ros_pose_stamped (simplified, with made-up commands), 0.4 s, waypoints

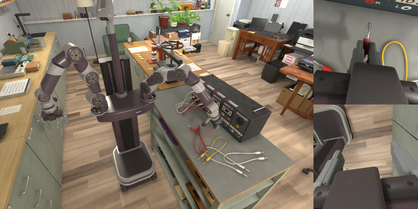R 150 -435 180, 0 0 -100, 0 -100 0, 94. L 452 544 63, -1 41 -91, 100 0 -1, 12. Base. Camera 1032 -152 889, -73 30 -62, 39 92 0
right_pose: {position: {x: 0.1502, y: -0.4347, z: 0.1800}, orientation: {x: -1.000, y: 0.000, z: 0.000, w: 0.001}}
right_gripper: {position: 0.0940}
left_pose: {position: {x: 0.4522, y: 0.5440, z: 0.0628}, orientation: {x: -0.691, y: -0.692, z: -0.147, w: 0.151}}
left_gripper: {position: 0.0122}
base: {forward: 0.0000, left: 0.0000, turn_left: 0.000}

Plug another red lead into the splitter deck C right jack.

right_pose: {position: {x: 0.1502, y: -0.4348, z: 0.1800}, orientation: {x: -1.000, y: 0.000, z: 0.001, w: 0.000}}
left_pose: {position: {x: 0.4450, y: 0.5640, z: 0.0504}, orientation: {x: -0.675, y: -0.705, z: -0.149, w: 0.155}}
left_gripper: {position: 0.0002}
